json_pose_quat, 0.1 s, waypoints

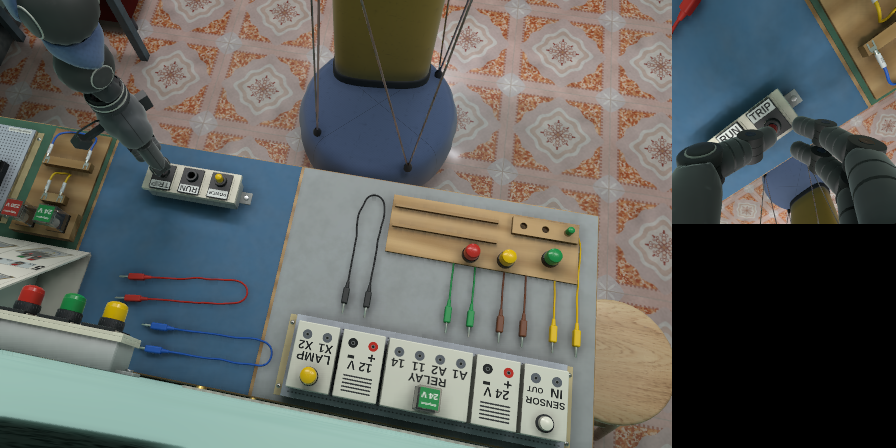R 593 -417 90, 1 1 -100, -72 -70 -1, 15, tips 0 -19 175, 15 18 178, -15 18 178. Base. Camera 1008 -27 949, -34 -5 -94, -9 100 -2
{"arm": {"position": [0.593, -0.417, 0.090], "rotation": [0.005, -0.921, 0.389, -0.004], "gripper": 0.015, "thumb": [0.000, -0.019, 0.175], "index": [0.015, 0.018, 0.178], "middle": [-0.015, 0.018, 0.178]}, "base": [0.000, 0.000, 0.000]}

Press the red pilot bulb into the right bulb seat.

{"arm": {"position": [0.591, -0.419, 0.082], "rotation": [0.001, -0.923, 0.386, 0.001], "thumb": [0.000, -0.019, 0.176]}, "base": [0.000, 0.000, -0.001]}
